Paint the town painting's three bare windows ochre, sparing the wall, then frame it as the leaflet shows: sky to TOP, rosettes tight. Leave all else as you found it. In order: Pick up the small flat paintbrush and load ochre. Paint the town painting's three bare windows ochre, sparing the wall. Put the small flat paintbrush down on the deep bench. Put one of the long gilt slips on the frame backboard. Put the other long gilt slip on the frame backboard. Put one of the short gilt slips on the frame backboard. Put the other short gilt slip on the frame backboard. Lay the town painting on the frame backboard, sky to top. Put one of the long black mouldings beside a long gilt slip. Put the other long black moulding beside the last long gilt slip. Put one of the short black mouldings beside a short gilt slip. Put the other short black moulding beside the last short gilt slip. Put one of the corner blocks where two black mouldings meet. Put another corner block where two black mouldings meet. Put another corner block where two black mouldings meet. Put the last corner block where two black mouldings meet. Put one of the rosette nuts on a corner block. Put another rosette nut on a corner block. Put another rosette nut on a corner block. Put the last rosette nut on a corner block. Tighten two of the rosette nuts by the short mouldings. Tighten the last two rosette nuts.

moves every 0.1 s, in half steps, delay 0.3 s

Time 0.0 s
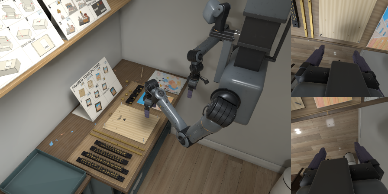C543 R583799575500600500544500590094e629709627 L510801531500600500544500590094e558776461

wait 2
R497500501500498500500
R491500499499494502500
R488500497500492504500
R483500497500488504500
R479500496500484504500e496510500
R472500497499482506500e497514498
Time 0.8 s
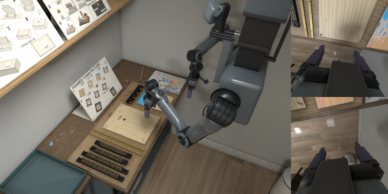C543 R581799575498600500540501591094e629709627 L510801531500600500544500590094e558776461

R468500495499480509500e495514497
R464498494501476510500e491510499
R461498495501472510500e492514498
R458498493500470512500e495516497
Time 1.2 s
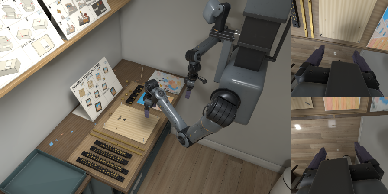C543 R576799574495600499529503596094e628711627 L510801531500600500544500590094e558776461

R451496492499468513500e494520494
R449494492501466514500e492522493
R446494493504464516500e491520495
R443494494506464518500e490522494
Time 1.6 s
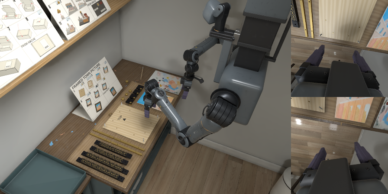C543 R567799573487599497507504600094e626714626 L510801531500600500544500590094e558776461

R441492492506462518500e492524493
R439490493506460518500e492524493
R438488498507460519500e495528492
R437486499511460521500e496532491
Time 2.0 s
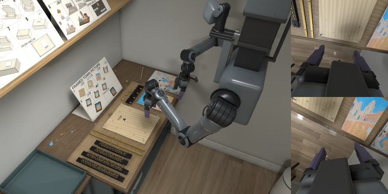C543 R554797571476597494479501598094e624719625 L510801531500600500544500590094e558776461

R438486502513460522500e498534487
R437486504514460523500e501536487
R439484508517462522500e500532488
R442484514518464520500e501534487
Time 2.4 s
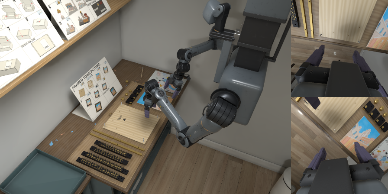C543 R541794570464593491450489586094e622725623 L510801531500600500544500590094e558776461

R445486521520464521500e506538483
R449488525523466521500e509538482
R452488532524468519500e509538482
R457490540525470517500e510538480
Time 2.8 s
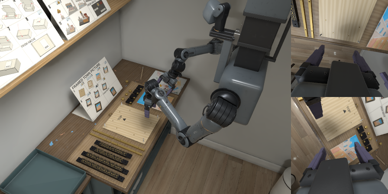C543 R526791573451587491429467563094e622735619 L509801531500600500544500590094e558776461

R463494545528472515500e511538478
R467498550529474513500e512538477
R472502553528476512500e515540476
R481506559530478509500e516542474
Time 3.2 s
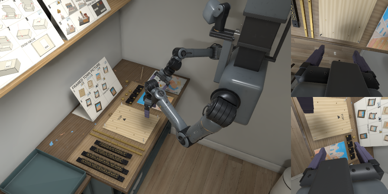C543 R517789580443582493423450540094e624741616 L510801531500600500544500590094e558776461

R488512563529480506500e513542471
R493518566528480503500e514542466
R500526566528482500500e513542463
R509532566524486498500e511540462
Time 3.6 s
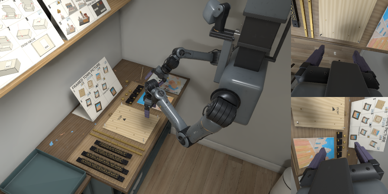C543 R511790593437578500423438513094e626750610 L510801531500600500544500590094e558776461

R514538569521488496500e509542459
R518540574520490494500e504540455
R525544578521496489500e497540454
R531546587520504486500e488538451
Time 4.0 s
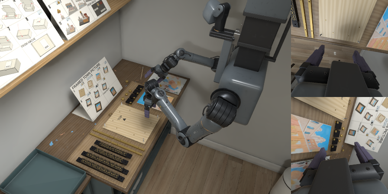C543 R512796608437577507422438491094e629759603 L510801531500600500544500590094e558776461

R539546594517512480500e475536449
R545544588511518474500e462528451
R544538571503522472500e453520458
R541532548496522472500e449512464
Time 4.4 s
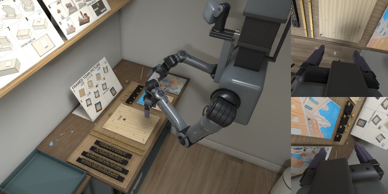C543 R519807629447582519416449483094e626770590 L510801531500600500544500590094e558776461

R536526529492518474500e450508470
R530522511489516475500e455504475
R526518499488514477500e455500477
R520514491486512477500e458496481
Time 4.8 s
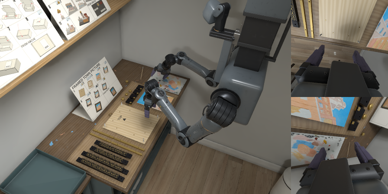C543 R528815641465591524406466495094e618773583 L510801531500600500544500590094e558776461

R518514483485508479500e461494483
R513510478485506482500e467494485
R513510478486504484500e471496487
R509508477487502487500e474496489
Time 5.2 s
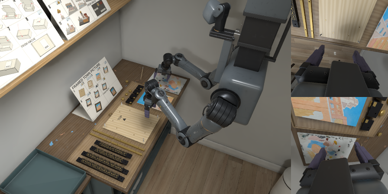C543 R534819640484597516402483507094e609773577 L510801531500600500544500590094e558776461

R508506479487500490500
R505504480489500491500
R505502484492500493500
R503502490496500495500
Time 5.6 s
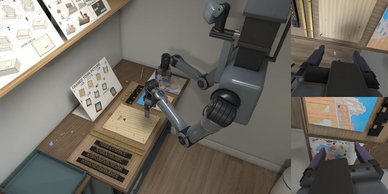C543 R537822634496600504401496510094e601772573 L510801531500600500544500590094e558776461

hold
R498500499498500499500
hold
hold
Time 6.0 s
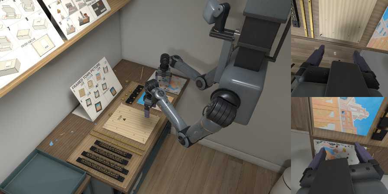C543 R537822632500600500400500510094e599771572 L510801531500600500544500590094e558776461

hold
hold
Le490498494
Le481498489
Le480498490
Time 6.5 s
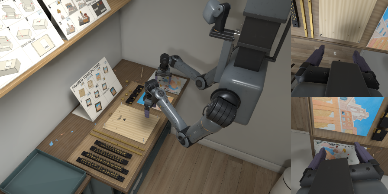C543 R537822632500600500400500510094e599771573 L510801531500600500544500590094e558776461

hold
hold
hold
B502499500
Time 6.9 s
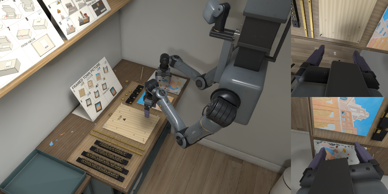C543 R537822632500600500400500510094e599771573 L509801531500600500544500590094e555776459

B508495500
B518489500
B528483500
B536478500
B543474500
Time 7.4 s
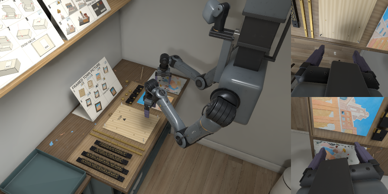C543 R536823633500600500400500510094e596771576 L508801533500600500544500590094e553776463

B549470500
B553468500
B555467500
B554467501
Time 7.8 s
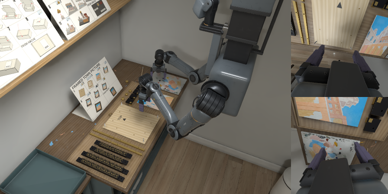C543 R527822648500600500400500510094e588771589 L499801547500600500544500590094e545776475

B552468501
B549470500
B545473500
R501500498 B537478500
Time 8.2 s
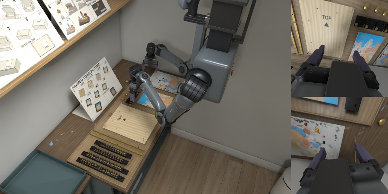C543 R511822672500600500400500510094e573771613 L483801571500600500544500590094e529776499

B529483500
B520488500
B510493500
hold
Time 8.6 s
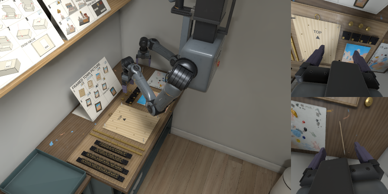C543 R498822692500600500400500510094e560771632 L470801591500600500544500590094e517776519

hold
hold
hold
hold
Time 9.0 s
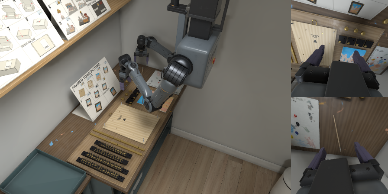C543 R495822698500600500400500510094e557771638 L467801597500600500544500590094e513776524

hold
hold
E508500
E531500
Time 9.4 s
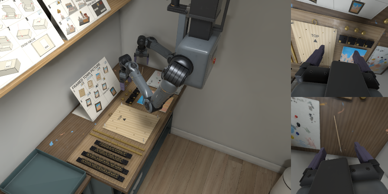C543 R495822697500600500400500510094e557771638 L468801596500600500544500590094e513776524

E564500
E596500
E616500
E620500
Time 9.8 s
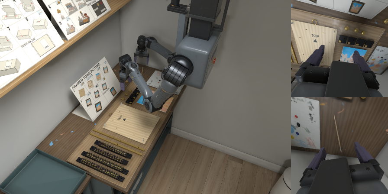C543 R495822697500600500400500510094e557771638 L468801596500600500544500590094e513776524

E606500
E577500
hold
hold
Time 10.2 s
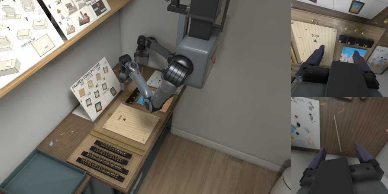C543 R495822697500600500400500510094e557771638 L468801596500600500544500590094e513776524

hold
hold
hold
hold
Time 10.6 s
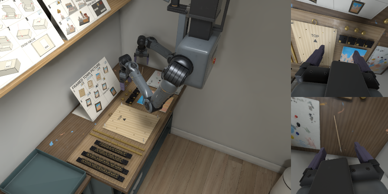C543 R495822697500600500400500510094e557771638 L468801596500600500544500590094e513776524

hold
R500526500500500500460
R500550500500500500460
R502556499500500500460
R502550499
R502532499
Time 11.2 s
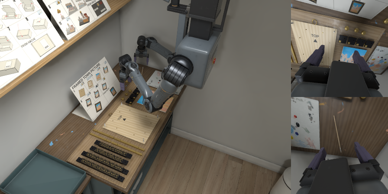C543 R495824697500600500400500510094e558771639 L467801596500600500544500590094e513776524

R500510500500500500460
R500500500500500500465
hold
hold
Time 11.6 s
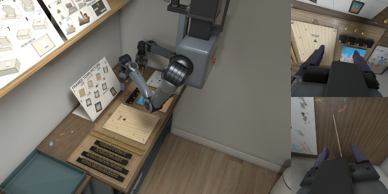C543 R495835697500600500400500510066e561771642 L468801596500600500544500590094e513776524

hold
hold
R502520508500502500500
R506540515
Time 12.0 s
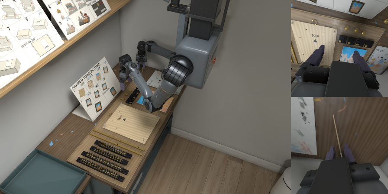C543 R496835697500600500400500510031e561771642 L468801596500600500544500590094e513776524

R508544516
R505540513
R502534508
R501528502
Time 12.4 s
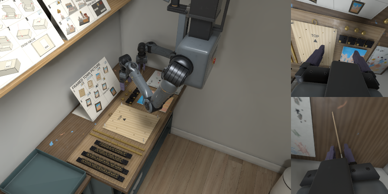C543 R496840699500600500401501511031e562770645 L468801596500600500544500590094e513776524

R500520500
R500514500
hold
hold
